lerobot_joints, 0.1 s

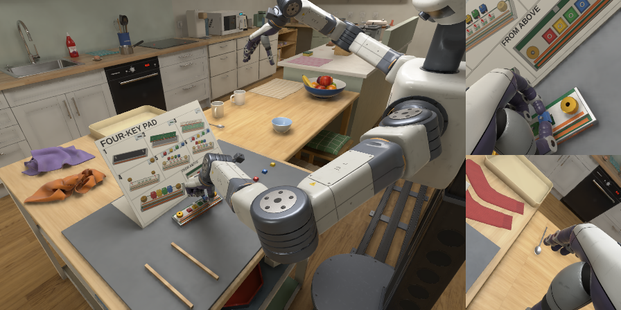R joints 108 29 -76 87 -106 93 -125, 615 -108 402, 0 0 -100, 100 0 0, 96, tips 15 -12 123, 21 106 124, 4 106 125, -13 107 122, -28 104 102. L joints 66 67 -84 102 59 -44 32, 569 330 35, 0 0 -100, -97 23 0, 3, tips 18 -33 106, 19 -58 108, 7 -44 67, -10 -41 60, -21 -40 54. Torso joints 626. Base. Camera 99 828 633, 49 -70 -53, -83 -56 -3
{"right_j1.pos": 108.4, "right_j2.pos": 29.2, "right_j3.pos": -76.5, "right_j4.pos": 86.6, "right_j5.pos": -106.4, "right_j6.pos": 93.1, "right_j7.pos": -125.0, "right_grip.pos": 100, "right_thumb_x.pos": 14.9, "right_thumb_y.pos": -12.0, "right_thumb_z.pos": 123.1, "right_index_x.pos": 21.1, "right_index_y.pos": 105.6, "right_index_z.pos": 124.2, "right_middle_x.pos": 3.9, "right_middle_y.pos": 106.3, "right_middle_z.pos": 125.3, "right_ring_x.pos": -12.5, "right_ring_y.pos": 106.7, "right_ring_z.pos": 121.6, "right_little_x.pos": -28.2, "right_little_y.pos": 104.4, "right_little_z.pos": 102.2, "left_j1.pos": 66.2, "left_j2.pos": 67.4, "left_j3.pos": -83.6, "left_j4.pos": 101.8, "left_j5.pos": 58.8, "left_j6.pos": -43.6, "left_j7.pos": 32.1, "left_grip.pos": 3, "left_thumb_x.pos": 18.0, "left_thumb_y.pos": -33.1, "left_thumb_z.pos": 106.5, "left_index_x.pos": 18.8, "left_index_y.pos": -57.9, "left_index_z.pos": 108.2, "left_middle_x.pos": 6.6, "left_middle_y.pos": -43.5, "left_middle_z.pos": 66.7, "left_ring_x.pos": -9.5, "left_ring_y.pos": -41.1, "left_ring_z.pos": 59.7, "left_little_x.pos": -21.1, "left_little_y.pos": -40.4, "left_little_z.pos": 54.0, "t1.pos": 626.2, "forward.pos": 0.0, "left.pos": 0.0, "turn_left.pos": 0.0}

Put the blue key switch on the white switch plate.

{"right_j1.pos": 108.4, "right_j2.pos": 29.2, "right_j3.pos": -76.5, "right_j4.pos": 86.7, "right_j5.pos": -106.4, "right_j6.pos": 93.1, "right_j7.pos": -124.9, "right_grip.pos": 100, "right_thumb_x.pos": 14.9, "right_thumb_y.pos": -12.0, "right_thumb_z.pos": 123.1, "right_index_x.pos": 21.1, "right_index_y.pos": 105.6, "right_index_z.pos": 124.3, "right_middle_x.pos": 3.9, "right_middle_y.pos": 106.3, "right_middle_z.pos": 125.3, "right_ring_x.pos": -12.6, "right_ring_y.pos": 106.7, "right_ring_z.pos": 121.6, "right_little_x.pos": -28.2, "right_little_y.pos": 104.3, "right_little_z.pos": 102.2, "left_j1.pos": 65.6, "left_j2.pos": 67.1, "left_j3.pos": -83.7, "left_j4.pos": 101.3, "left_j5.pos": 58.0, "left_j6.pos": -42.9, "left_j7.pos": 32.4, "left_grip.pos": 1, "left_thumb_x.pos": 18.4, "left_thumb_y.pos": -35.4, "left_thumb_z.pos": 104.6, "left_index_x.pos": 19.5, "left_index_y.pos": -53.6, "left_index_z.pos": 105.9, "left_middle_x.pos": 6.5, "left_middle_y.pos": -43.5, "left_middle_z.pos": 66.6, "left_ring_x.pos": -9.6, "left_ring_y.pos": -41.3, "left_ring_z.pos": 59.5, "left_little_x.pos": -20.8, "left_little_y.pos": -40.4, "left_little_z.pos": 53.9, "t1.pos": 626.2, "forward.pos": 0.0, "left.pos": 0.0, "turn_left.pos": 0.0}
